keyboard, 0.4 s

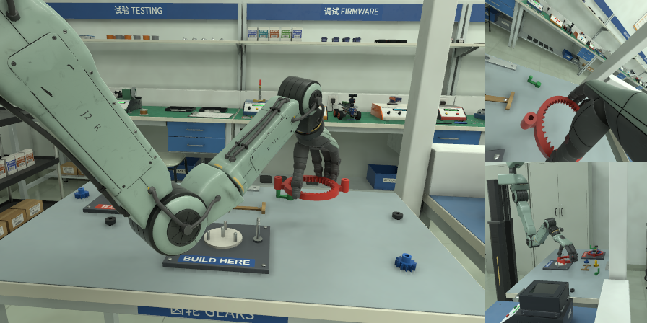R 173 293 798, 2 100 3, 58 -3 82, 115, tips 20 -18 145, 27 130 146, 5 130 148, -16 124 146. Base. Camera 415, 0 29 96, 100 -2 0

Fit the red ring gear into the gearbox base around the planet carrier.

> a86 f2 s33 x1 thumb -2 -1 0 middle 1 -1 1 ring 0 -1 1
